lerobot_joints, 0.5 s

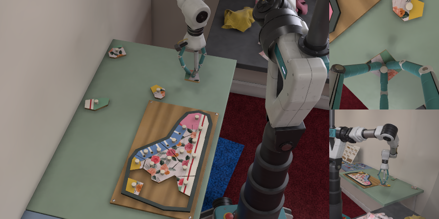R joints 51 107 -84 127 -101 57 -70, 210 -420 76, 0 0 -100, 6 -100 0, 10, tips 0 -12 199, 10 5 200, -10 5 199. Torso joints 413. Base. Camera 462 1004 1420, -7 -68 -73, -100 9 1
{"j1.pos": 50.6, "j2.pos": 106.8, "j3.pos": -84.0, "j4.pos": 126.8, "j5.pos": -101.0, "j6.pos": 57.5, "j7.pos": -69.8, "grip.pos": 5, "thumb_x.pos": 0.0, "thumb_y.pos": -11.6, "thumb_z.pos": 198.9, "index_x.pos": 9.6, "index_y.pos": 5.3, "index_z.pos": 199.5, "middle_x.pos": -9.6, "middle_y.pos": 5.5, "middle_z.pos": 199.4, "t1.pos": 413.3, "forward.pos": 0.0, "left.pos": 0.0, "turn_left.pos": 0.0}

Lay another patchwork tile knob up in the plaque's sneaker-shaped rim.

{"j1.pos": 51.9, "j2.pos": 80.8, "j3.pos": -74.7, "j4.pos": 134.0, "j5.pos": -110.1, "j6.pos": 77.6, "j7.pos": -76.5, "grip.pos": 0, "thumb_x.pos": 0.0, "thumb_y.pos": -6.9, "thumb_z.pos": 197.1, "index_x.pos": 2.1, "index_y.pos": 1.0, "index_z.pos": 196.6, "middle_x.pos": -3.6, "middle_y.pos": 1.5, "middle_z.pos": 197.4, "t1.pos": 413.3, "forward.pos": 0.0, "left.pos": 0.0, "turn_left.pos": 0.0}
